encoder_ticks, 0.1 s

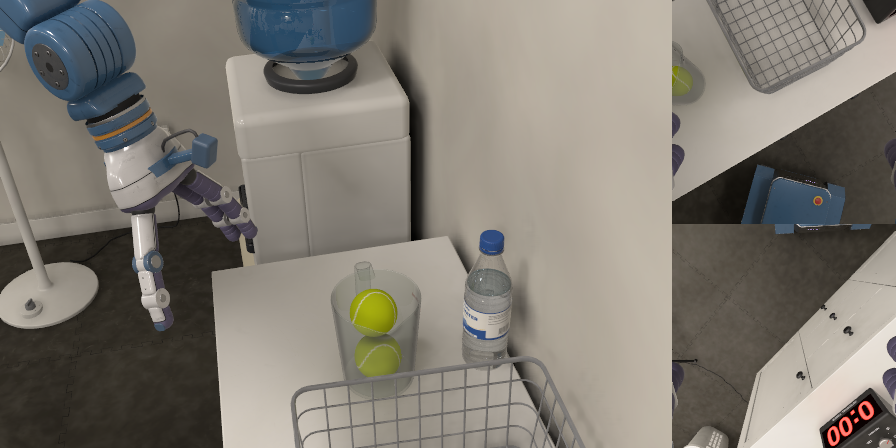R joints 161 0 86 0 -74 -90, 547 -225 442, 0 0 -100, 0 100 0, 126, tips 0 -75 146, 12 74 147, -12 74 147. L joints 165 -8 115 6 -28 102, 555 210 344, 36 6 -93, 21 -98 2, 126, tips 0 75 145, 12 -74 147, -12 -74 147. Torso joints 787. Camera 1034 -193 814, -50 65 -57, 82 57 -6
3875,2048,3028,2047,1212,1024,126,0,-75,146,12,74,147,-12,74,147,3928,1958,3356,2113,1729,3204,126,0,75,145,12,-74,147,-12,-74,147,787

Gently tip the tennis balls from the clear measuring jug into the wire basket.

3875,2048,3029,2048,1212,1024,126,0,-75,146,12,74,147,-12,74,147,3921,1934,3457,2225,1915,3169,126,0,75,145,12,-74,147,-12,-74,147,787
